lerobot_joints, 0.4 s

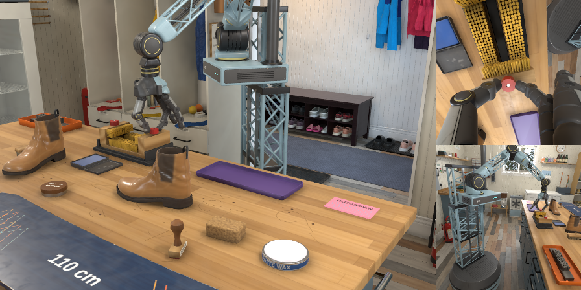R joints -84 52 -49 100 50 52 171, 495 524 120, -1 0 -100, -93 -38 1, 25, tips 0 -25 176, 30 104 173, 0 23 177, -30 95 176. Torso joints 637. Base. Camera 648 2029 530, -23 -92 -31, -97 25 -1
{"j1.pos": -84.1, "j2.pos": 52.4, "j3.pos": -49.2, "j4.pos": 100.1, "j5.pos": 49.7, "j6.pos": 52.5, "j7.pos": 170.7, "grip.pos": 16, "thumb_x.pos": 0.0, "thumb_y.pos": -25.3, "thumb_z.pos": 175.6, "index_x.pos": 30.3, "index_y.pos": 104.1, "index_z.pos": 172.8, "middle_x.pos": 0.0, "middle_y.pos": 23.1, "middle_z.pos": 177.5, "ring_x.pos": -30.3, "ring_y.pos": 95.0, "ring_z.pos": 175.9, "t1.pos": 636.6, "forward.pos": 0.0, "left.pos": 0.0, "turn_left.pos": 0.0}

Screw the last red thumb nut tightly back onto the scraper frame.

{"j1.pos": -83.0, "j2.pos": 52.2, "j3.pos": -47.8, "j4.pos": 99.8, "j5.pos": 48.6, "j6.pos": 52.1, "j7.pos": 165.8, "grip.pos": 18, "thumb_x.pos": 0.0, "thumb_y.pos": -26.2, "thumb_z.pos": 175.6, "index_x.pos": 30.3, "index_y.pos": 105.1, "index_z.pos": 172.7, "middle_x.pos": 0.0, "middle_y.pos": 24.5, "middle_z.pos": 177.5, "ring_x.pos": -30.3, "ring_y.pos": 94.7, "ring_z.pos": 176.1, "t1.pos": 636.5, "forward.pos": 0.0, "left.pos": 0.0, "turn_left.pos": 0.0}
